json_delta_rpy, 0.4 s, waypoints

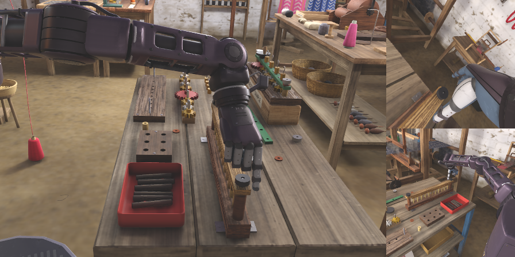R 528 -552 142, 1 0 -100, -12 -99 0, 61, tips 12 -10 103, 13 90 104, 5 37 62, -8 34 55, -18 33 50. Base. Camera 218 -1013 482, 37 82 -43, 92 -39 5

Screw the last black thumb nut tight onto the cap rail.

{"arm": {"position": {"x": -15.8, "y": 15.7, "z": 32.8}, "rotation": {"roll": -0.2, "pitch": 0.4, "yaw": 1.5}, "thumb": {"thumb_x": 0.1, "thumb_y": 0.0, "thumb_z": 0.0}, "index": {"index_x": 0.0, "index_y": 0.0, "index_z": 0.2}, "middle": {"middle_x": 0.0, "middle_y": -0.7, "middle_z": -0.7}, "little": {"little_x": -0.6, "little_y": 0.0, "little_z": -0.7}}, "base": {"forward": 0.1, "left": 0.0, "turn_left": 0.0}}
